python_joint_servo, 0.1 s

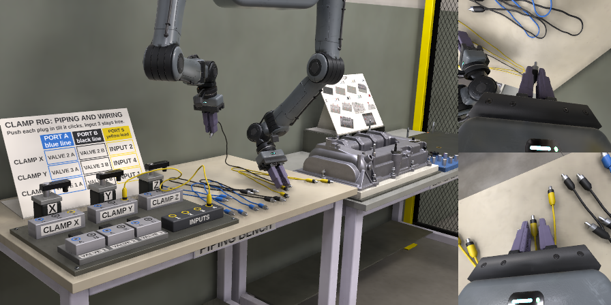R joints -14 -3 -15 62 -23 -95 30, 75 -131 22, -69 -13 -71, -18 98 0, 21. L joints -24 16 -32 117 -12 -74 -3, 244 68 193, 16 -18 -97, 77 64 1, 12. Torso joints 772. Base. Camera -1502 719 537, 90 -37 -22, -38 -93 2
right.servo_j([-0.238, -0.051, -0.261, 1.087, -0.396, -1.658, 0.521])
right.gripper.move(0.021)
left.servo_j([-0.427, 0.286, -0.553, 2.036, -0.206, -1.283, -0.056])
left.gripper.move(0.012)
torso.move(0.772)
base.move(0.000, 0.000, 0.000)

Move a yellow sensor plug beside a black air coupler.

right.servo_j([-0.244, -0.052, -0.259, 1.099, -0.397, -1.665, 0.521])
left.gripper.move(0.000)
